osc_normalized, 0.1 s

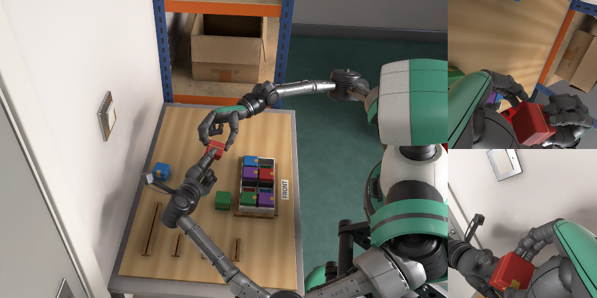R 557 -44 217, 4 90 -43, 95 10 29, 40, tips 15 17 124, 24 71 126, 7 71 125, -10 43 56, -22 42 51. L 562 -9 200, -36 -88 30, -30 41 86, 60, tips 15 -9 125, 24 -85 126, 7 -84 125, -10 -40 66, -22 -39 59. Base. Camera 345 778 1016, 16 -70 -70, -97 -23 1

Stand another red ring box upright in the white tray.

[-0.002, -0.020, 0.008, -0.006, 0.002, 0.000, 0.48, 0.000, 0.000, 0.000, 0.000, 0.000, 0.000, 0.000, 0.000, 0.000, 0.000, 0.000, 0.000, 0.000, 0.000, 0.000, 0.025, 0.054, -0.020, 0.031, -0.040, 0.006, -0.26, 0.000, 0.000, 0.000, 0.000, 0.000, 0.000, 0.000, 0.000, 0.000, 0.000, 0.000, 0.000, 0.000, 0.000, 0.000, 0.000, 0.000, 0.000]
